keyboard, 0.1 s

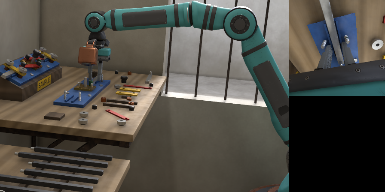R -172 415 1899, 0 100 0, 99 0 -15, 26. Camera 447, 2 24 97, 100 -7 0

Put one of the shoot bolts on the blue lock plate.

> z5
